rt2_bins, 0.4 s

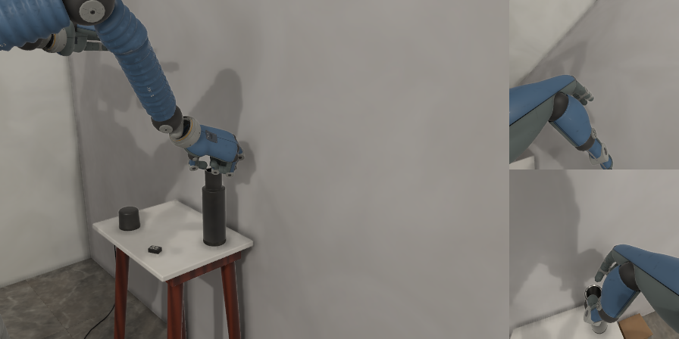R 846 -18 943, 16 57 -81, 96 -28 0, 25, tips 30 40 176, 31 110 178, 11 70 119, -19 64 106. L 650 244 1338, 99 -7 -14, -7 -100 0, 154, tips 27 17 196, 37 -167 198, 7 -168 200, -22 -169 194. Camera 286 -1390 1441, 43 84 -32, 89 -45 1

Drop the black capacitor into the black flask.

0 110 131 142 118 126 145 214 128 128 128 128 128 128 128 128 128 128 128 128 128 128 128 128 128 128 0 128 128 128 128 128 128 128 128 128 128 128 128
